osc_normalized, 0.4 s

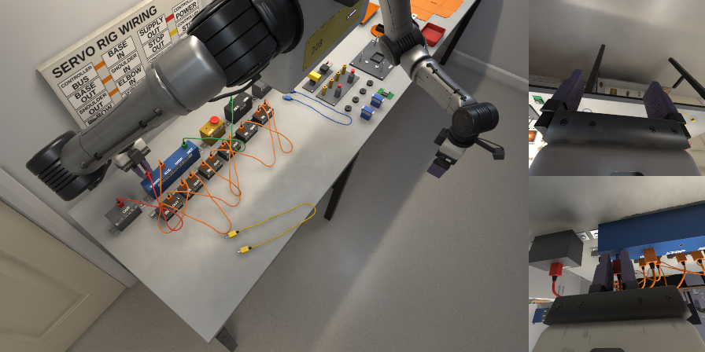R -288 -332 873, 38 0 -92, 0 100 0, 15. L 402 198 944, 0 0 -100, 0 -100 0, 94. Base. Camera 339 -540 1760, -32 40 -86, 79 61 0

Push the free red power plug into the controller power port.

[-0.003, -0.002, -0.061, 0.000, 0.000, 0.000, 1.00, 0.000, 0.000, 0.000, 0.000, 0.000, 0.000, -1.00, 0.000, 0.000, 0.000]
